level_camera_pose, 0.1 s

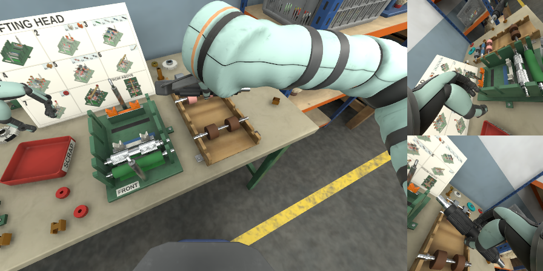R 6 251 298, -1 98 18, -4 -18 98, 19, tips 13 24 104, 18 55 105, 3 56 105. L -345 268 221, 0 100 0, -43 0 -90, 30, tips 12 -18 104, 17 -61 105, 3 -61 105. Base. Head 0 42. Camera 460, 0 83 56, 100 0 0
R501563324499598518496482598019t500500500i500500500m500500500 L414567305500600500457500410030t500500500i500500500m500500500 B500500500 E500500

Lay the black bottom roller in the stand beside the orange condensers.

R500563325500598522499478598004t502520493i499486496m500493497 Li500501500 E500499
